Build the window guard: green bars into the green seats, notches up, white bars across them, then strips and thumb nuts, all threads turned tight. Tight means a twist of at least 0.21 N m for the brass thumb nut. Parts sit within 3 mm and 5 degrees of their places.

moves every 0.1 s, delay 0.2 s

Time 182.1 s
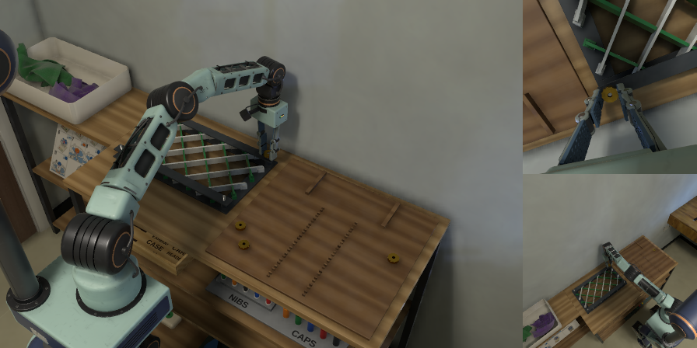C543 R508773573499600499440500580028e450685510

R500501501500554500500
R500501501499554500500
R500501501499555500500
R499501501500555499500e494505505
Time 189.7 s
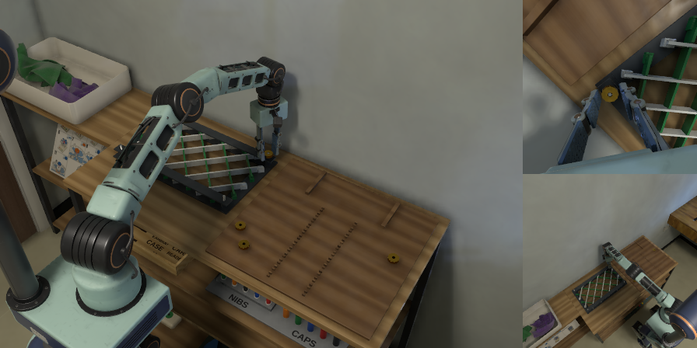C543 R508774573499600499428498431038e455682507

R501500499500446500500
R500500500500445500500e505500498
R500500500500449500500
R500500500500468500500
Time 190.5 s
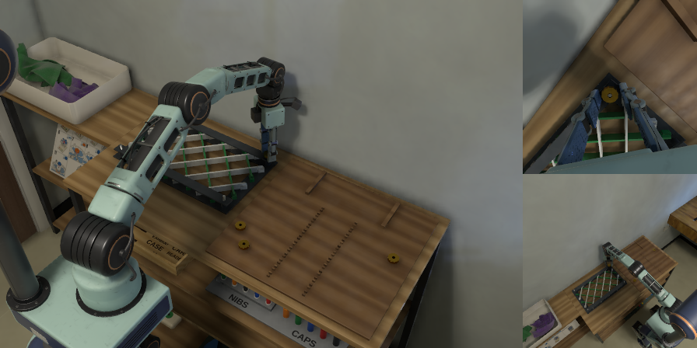C543 R508774573500600499539499408038e459680505

R500501500500546500500
R499500500500553500500
R499500500500554500500
R499500501500555500500
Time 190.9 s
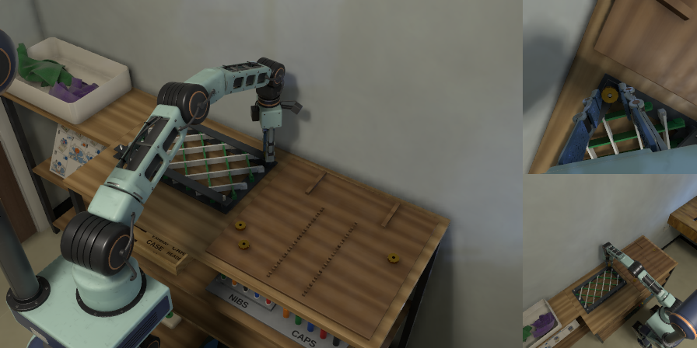C543 R508774573500600499496499400028e457680506

R499500501500554500500e492505507
R499500501500555500500
R499500501500553500500
R499500501500555500500
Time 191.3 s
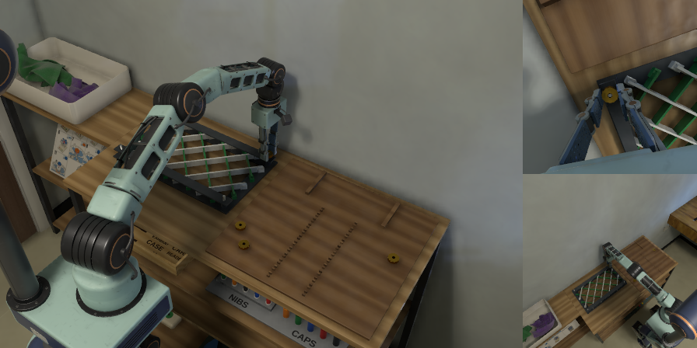C543 R508774573499600499424499435028e454682508

R499500501500554500500
R500500501499554500500
R500500501499555500500
R500500501500555500500e493506505
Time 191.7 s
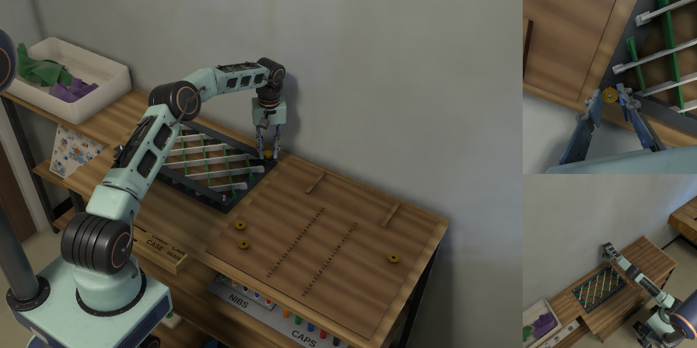C543 R508774573499600499401499511028e452683509

R500500501500555499500
R500500501500555499500
R500500501500554499500
R500500501500554499500
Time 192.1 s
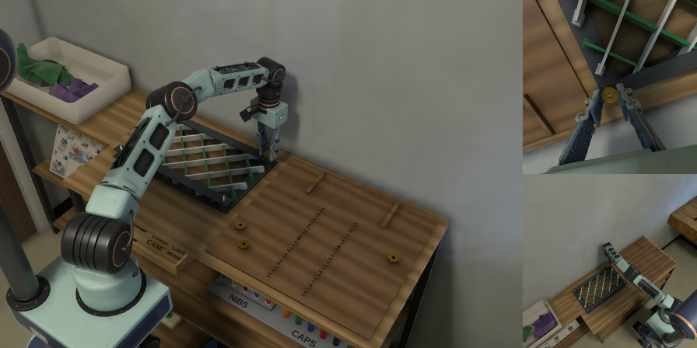C543 R508774573499600499441500581028e450685511

R500500501500555499500
R500500501499554500500
R500500501499554500500e495509503
R500500501499555499500
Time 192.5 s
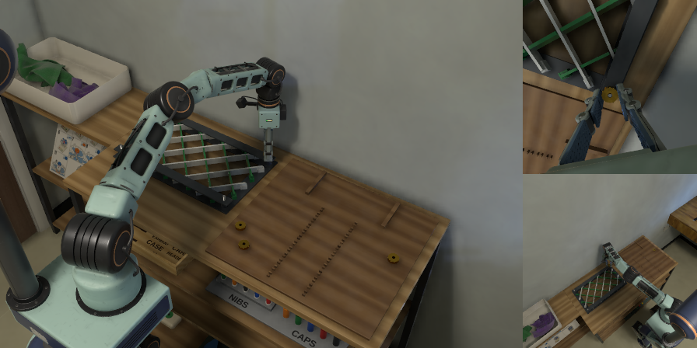C543 R508774573499600499518501598028e448687512

R499500501499550499500
R499500500500532500500
R499500500500508500510
R500500500500479500500
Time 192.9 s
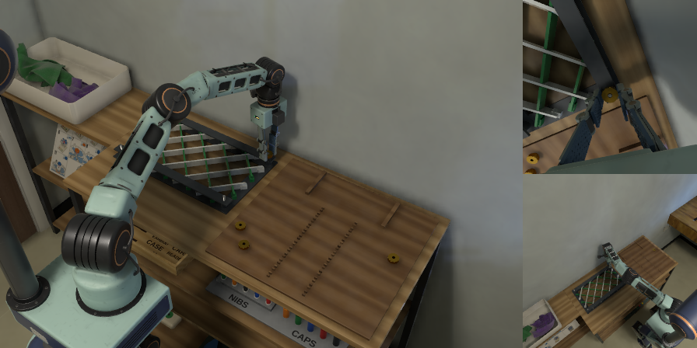C543 R508774573499600499581501559028e446689513

R500500500500457500500
R501500499500448500500
R501500499500447500500e503496498
R501500500500446501500
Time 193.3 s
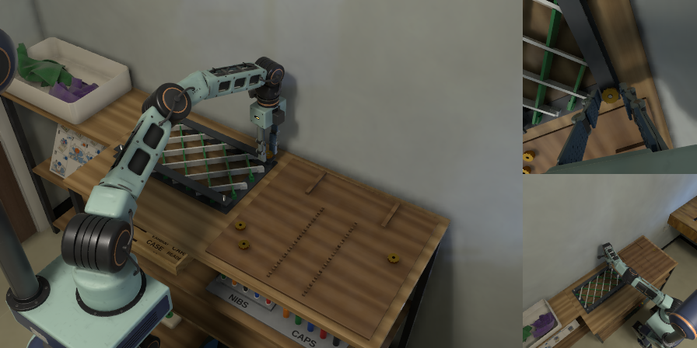C543 R507774573499600499552501586038e447687512

R500500500500445501500
R500499500500445500500
R500499500501446500500e501496499
R500500500500446501500
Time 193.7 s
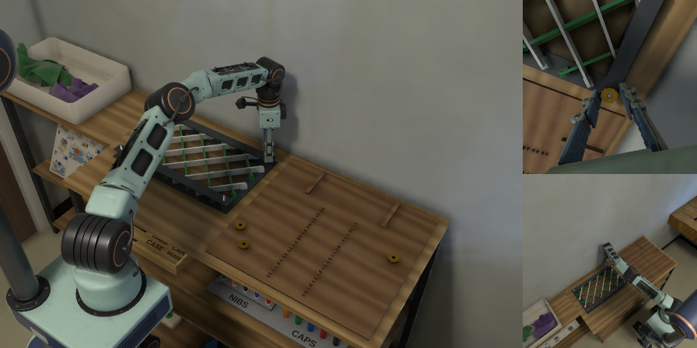C543 R508774573499600499472501596038e449685511

R500501499500445500500
R501500500500446500500
R500499500500447500500
R501500500500446500500
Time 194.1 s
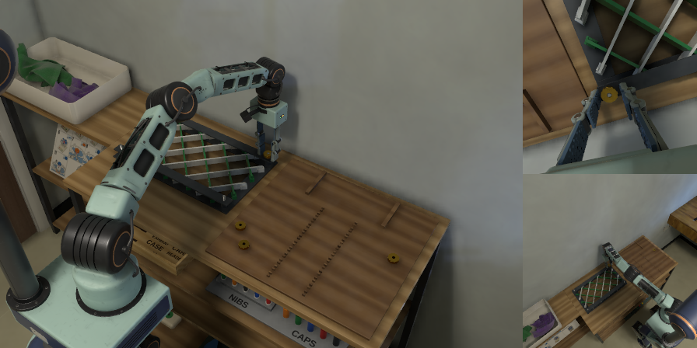C543 R507774573499600499411500546038e451684510

R500500500500446501500
R500500500500445501500
R500500500500446500500e503497498
R500500500501445500500
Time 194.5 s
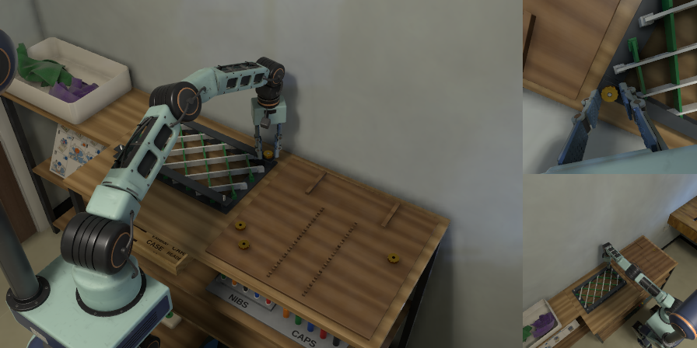C543 R508774573499600499406499466038e454683508

R500500500501446500500
R501500499500446500500
R500500500500446500500
R500500500500446500500
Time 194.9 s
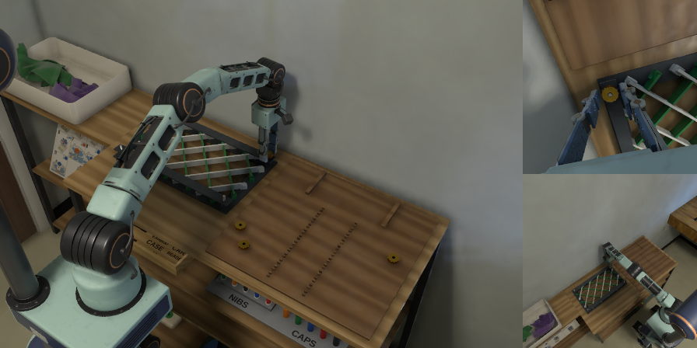C543 R508774573499600499461499408038e457681506

R500500499500450500500e504499498
R500500500500470500500
R499500501500489500500
hold
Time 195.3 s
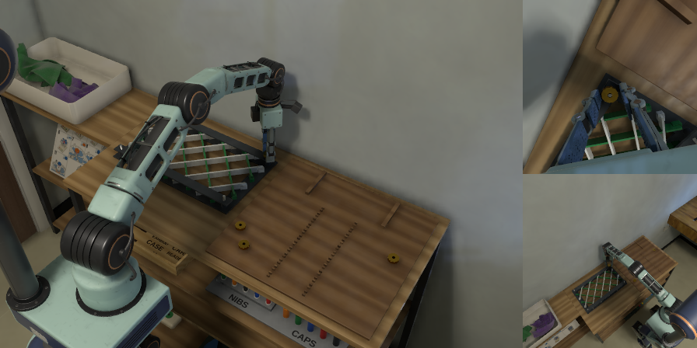C543 R508774573499600499534499406038e459680505

R500500500
R500500500500504500462
R500500500500523500500
R500500500500543500500
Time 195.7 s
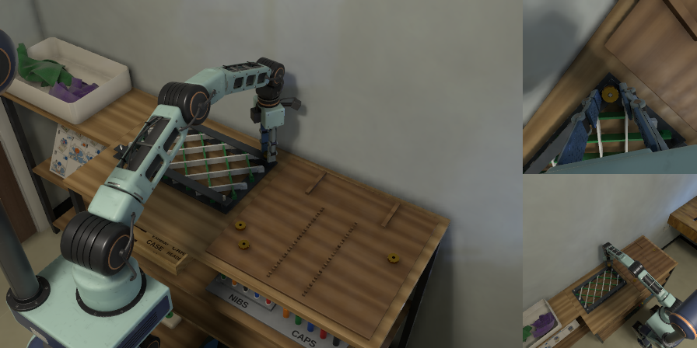C543 R508774573500600499538499407038e458680505

R500500500500552500500
R499500500500554500500
R499500500500555500500
R499500501500554500500e492505507
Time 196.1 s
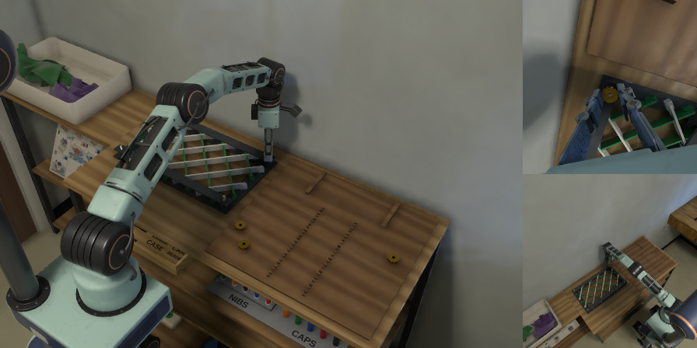C543 R508774573499600499475499403028e457681506

R499500501500555500500
R499500501499554500500
R499500501499553500500
R499500501500555500500
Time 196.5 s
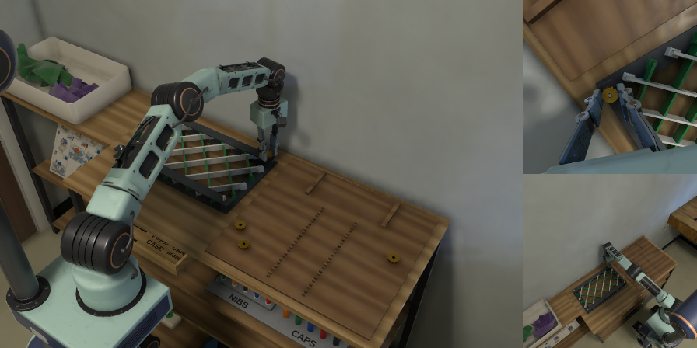C543 R508774573499600499412499452028e453682508

R499500501500554500500
R500500501500554500500
R500500501500554500500e493506505
R500500501500554499500
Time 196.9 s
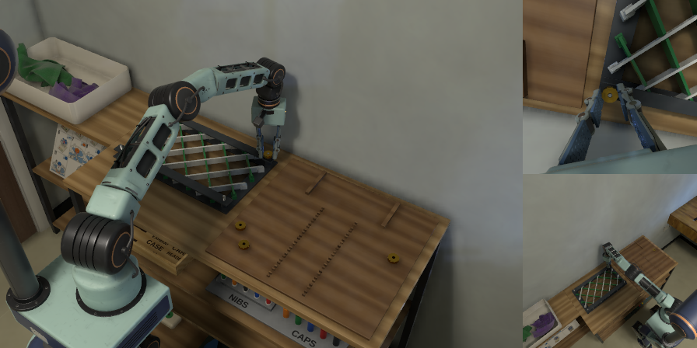C543 R508774573499600499405499532028e452684509

R500500501500555499500
R500500501500554500500
R500500501500554500500
R500501501499553500500
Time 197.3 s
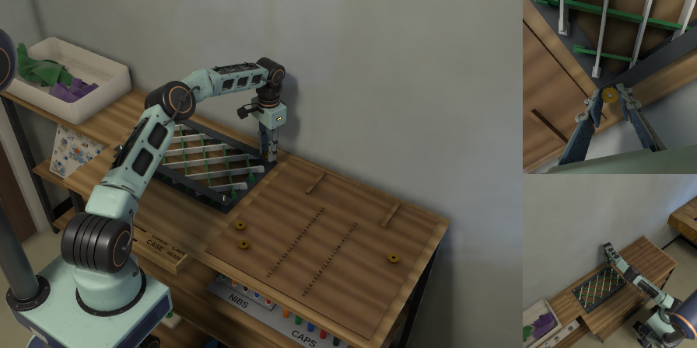C543 R508774573499600499459500591028e449686511

R500501501499555500500
R500501501500554499500e494507505
R499501501500554499500
R499501501499550499500
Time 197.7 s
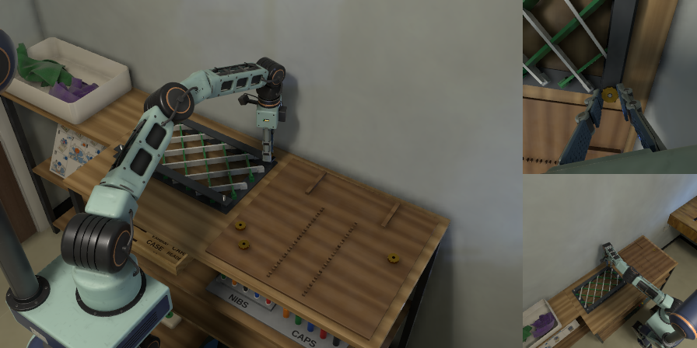C543 R508774573499600499539501592028e447688512

R499500501500532500500
R499500500500507500510
R499500500500479500500
R500500500500456501500
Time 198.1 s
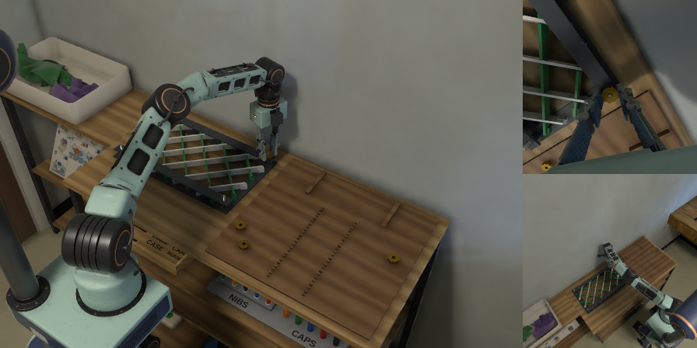C543 R508774573500600499583501556028e446689513

R502500499500448501500
R502500500501446500500e502496498
R500500500501446500500
R499500500500445500500
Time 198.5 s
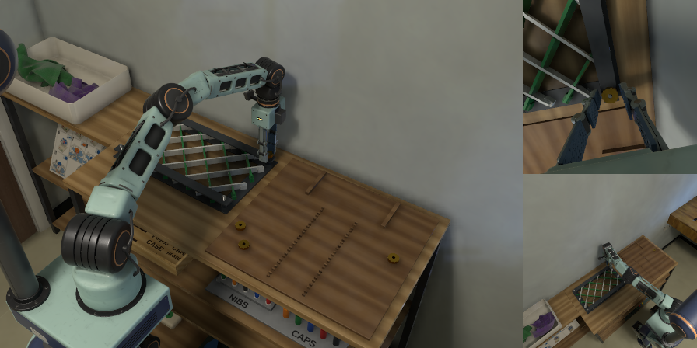C543 R508774573499600499534501594039e448687512

R500500499500445500500
R500500500500446500500
R501500500500446500500
R501500500500446500500e504497498
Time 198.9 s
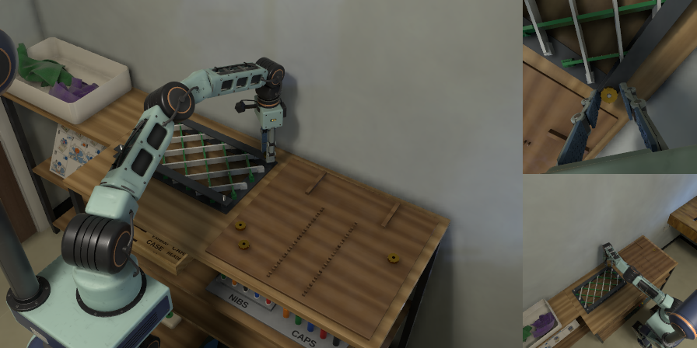C543 R507774573499600499454500589039e450685510

R500500499500446500500
R500500499500445500500
R501500500500447500500
R500500500500446500500
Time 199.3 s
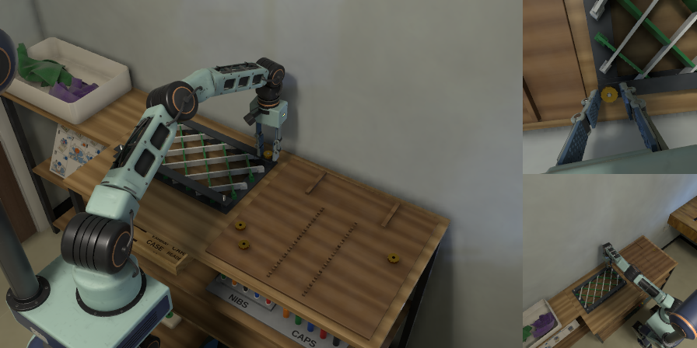C543 R507774573499600499404500527039e452683509

R500500500500446500500e504499499
R500500500500446500500
R499500501500445501500
R500499500500446500500
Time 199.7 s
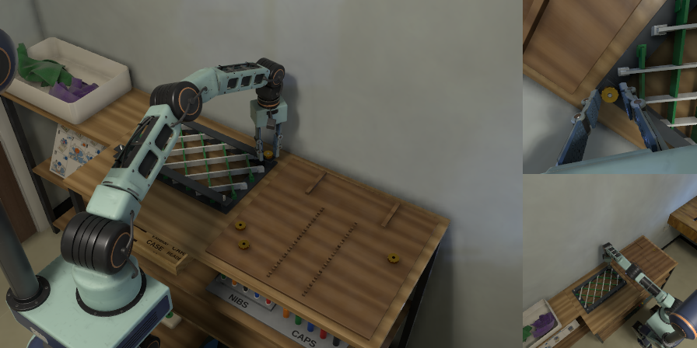C543 R508774573500600499415499448039e454682508

R501500499500447500500
R500500500500446500500
R501501500500446501500
R500500500500449501500
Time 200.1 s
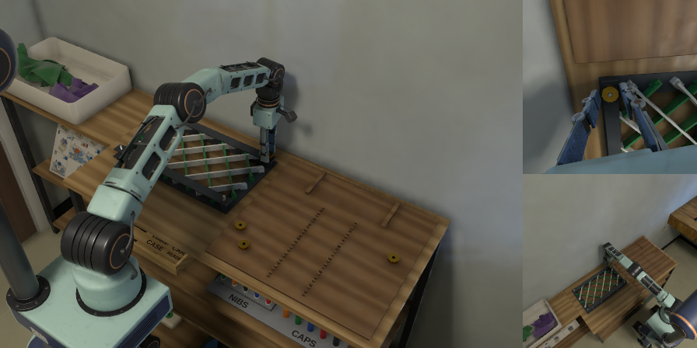C543 R508774573499600499480499402039e457681506

R500500499500468500500
R499499500501488500500
R500500500
hold
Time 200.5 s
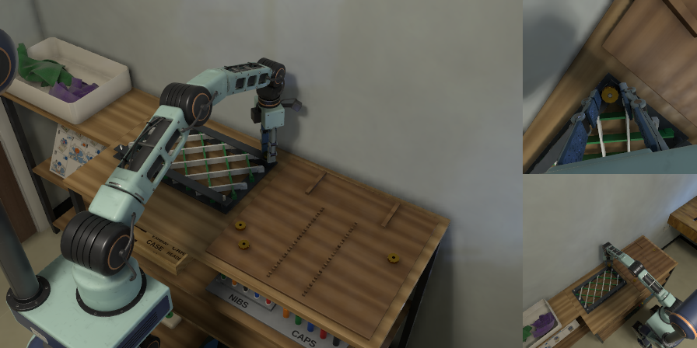C543 R507774573499600499538499408039e459680504

hold
hold
R500500500500522500461e493502504
R500500500499543500500
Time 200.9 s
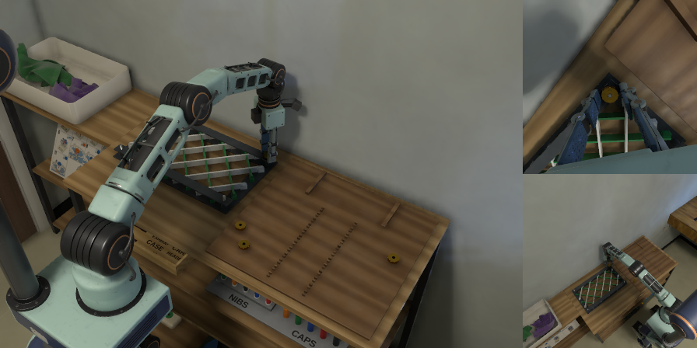C543 R508774573499600499538500408039e460680504

R499500501499550500500
R500500500500551499500
R500500500500552499500
R500500501500551500500
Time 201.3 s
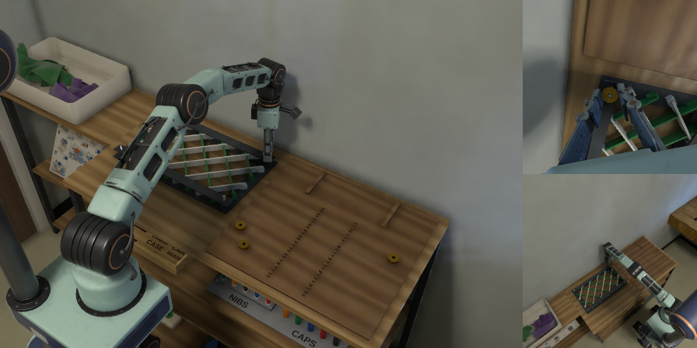C543 R508774573499600499470499405029e456681506

R500500501500552500500
R500500501499551500500
R500500501499551500500e492506504
R500500501500551500500
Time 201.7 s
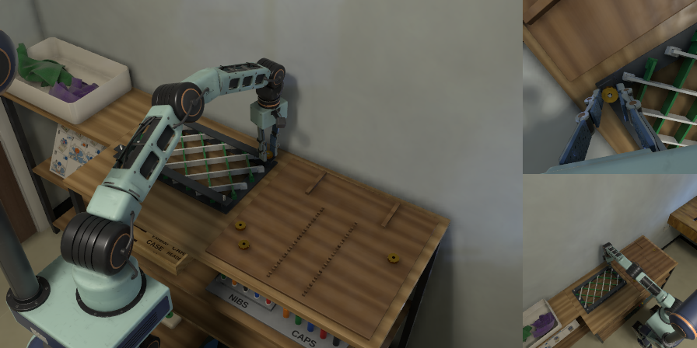C543 R508774573499600499412499453028e454682508

R499500501500552500500
R500500501500552500500
R500500501500551500500
R500500501500552500500
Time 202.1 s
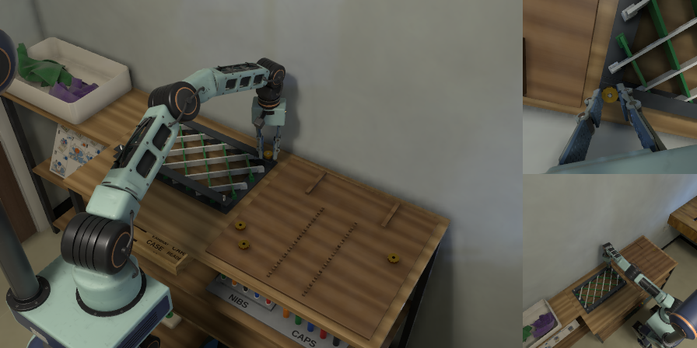C543 R508774573499600499404499528028e452684509

R499500501500552500500
R499500501499548500500e494506503
R499500501499529500500
R500500501500507499510
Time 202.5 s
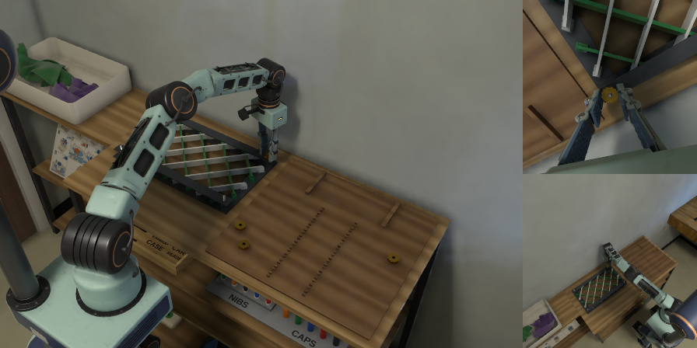C543 R508774573499600499449500586028e450685510

R500500501500481499500
R499500501500460500500
R500500499500452500500
R501500499500452500500e503498498
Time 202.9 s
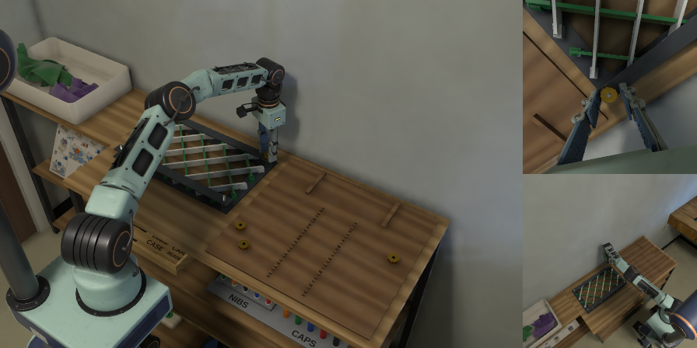C543 R507774573499600499432500574039e450685510

R500500500500452500500
R500500500500451500500
R500499500500450500500
R500500500500455500500
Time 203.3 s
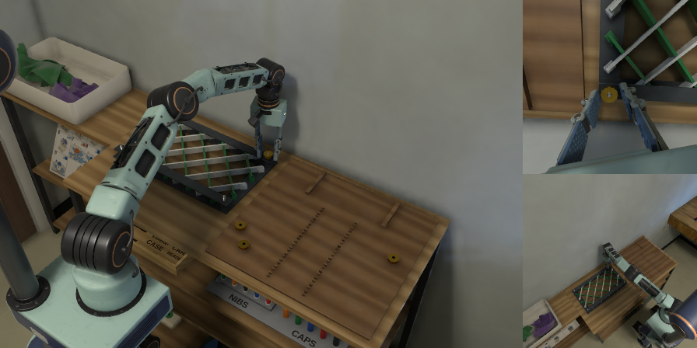C543 R508774573499600499400499509038e452683509

R500501500500472500500
R500500500500490500500
hold
R500500500
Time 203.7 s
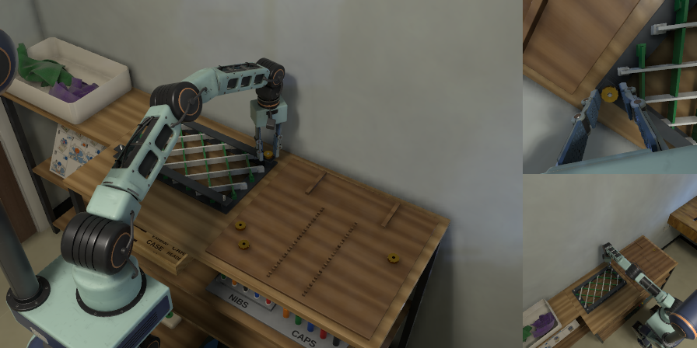C543 R508774573500600499406499466039e453682508

R500500500500503500461
R500500500500516500500
R500500500500530500500
R500501500500536500500
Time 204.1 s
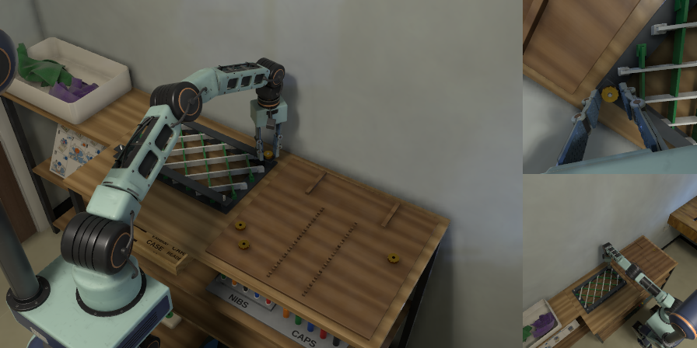C543 R508774573499600499403499476029e453683508

R500501500500537500500e494505504
R500501500500537500500
R499501500500537500500
R499501500500533500500
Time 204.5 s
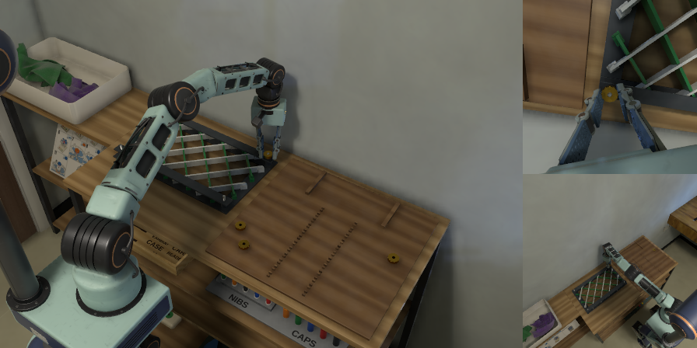C543 R508774573499600499405500530028e451684509

R499501500499528500500
R499501500499527500500
R499501500500526500500
R499501500500526500500
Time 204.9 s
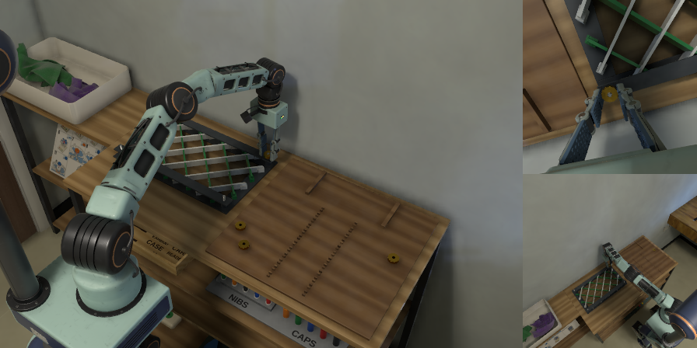C543 R508774573499600499428500569028e450685510

R499501500500527500500
R499501500500527500500
R499501500500526500500
R500500500500492500500
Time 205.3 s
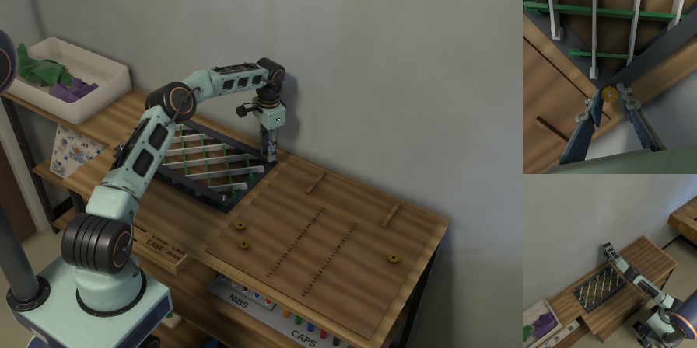C543 R508774573499600499460500591028e449685511

hold
hold
hold
hold
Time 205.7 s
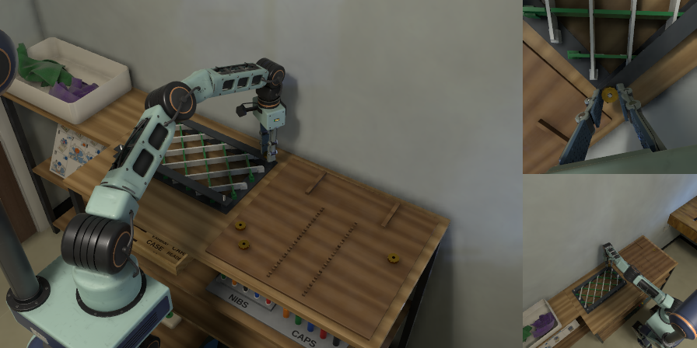C543 R508774573499600499454500589028e450685510

R501500501500499500512
hold
hold
hold
R500498499
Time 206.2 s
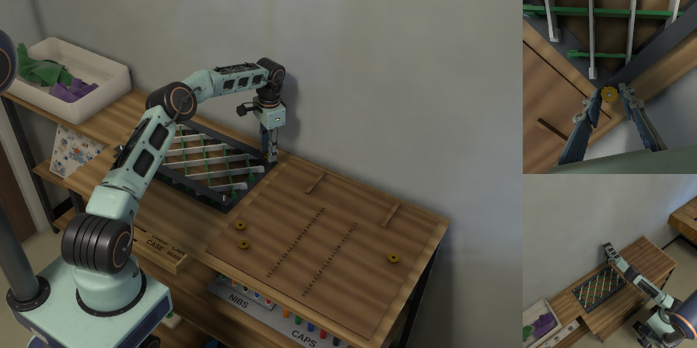C543 R508774573499600499454500589040e450685510

R500493499
R499488499
R499486496500499500500
R498488487500496500504
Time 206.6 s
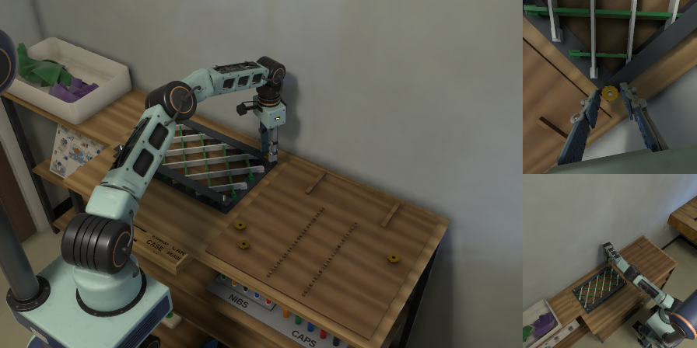C543 R508772573499600499453500589040e450684510

R495494472500492500500
R493498458500488500500e477460488
R491499449500486500500e479459484
R490500445499486500500
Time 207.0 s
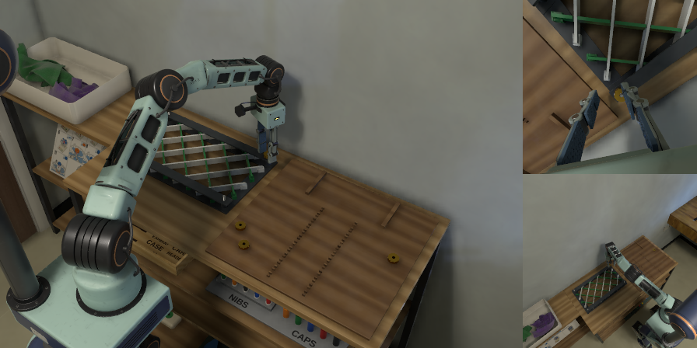C543 R506769562499600500444500583044e443671506

R490500444499485500500
R490500444499485500500
R490500444499485500500
R490501444499485500500
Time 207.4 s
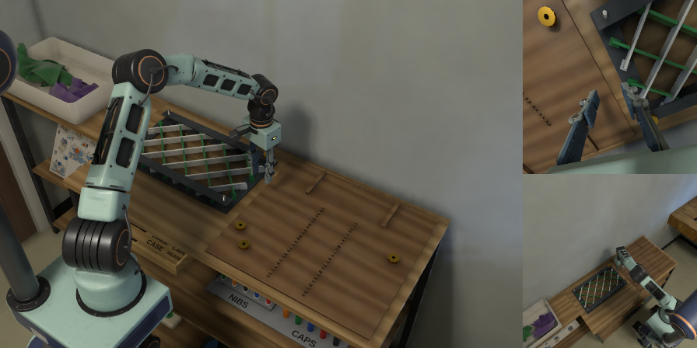C543 R501768538500600501426499568044e438653496

R491500444499485500500e498475474
R491500445498485501500
R490500444498485501500
R490500446499486500500
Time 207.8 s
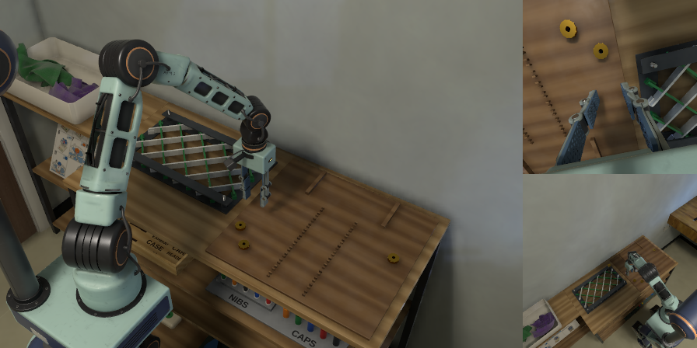C543 R496769513500600500413499548044e437641483

R490500448499486500500
R492502456499488500500
R496507472499492500500
R498511485499496500500
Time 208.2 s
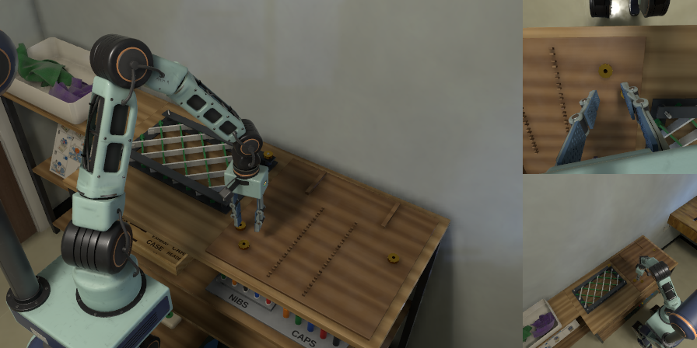C543 R491769491500600500404500529044e438632470

R500512495
R500509499499500501500
hold
R500501500
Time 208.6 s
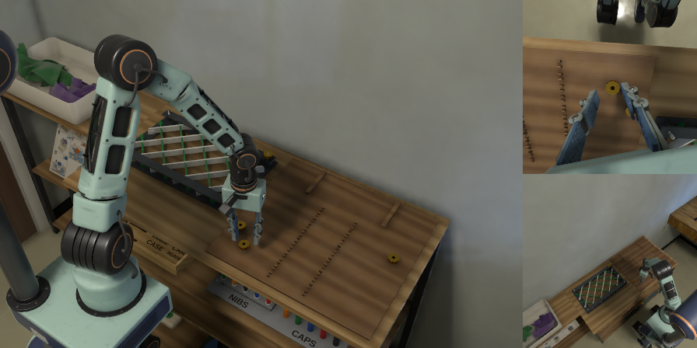C543 R491773487499600500403499526044e441633470

hold
hold
R499502501
R498504501
R497507500
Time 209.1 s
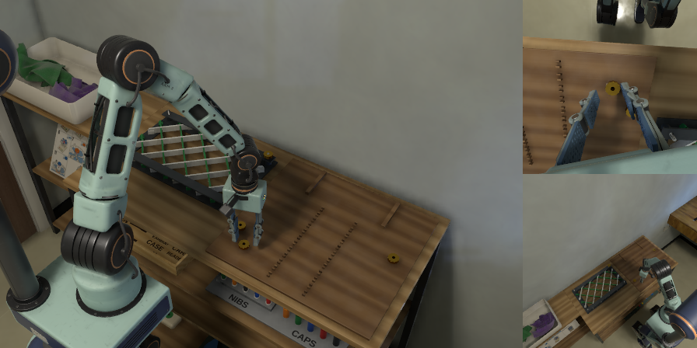C543 R491774488499600499403499526044e441634471

R497509500501500500500
R498510500
R499509500
R499507501
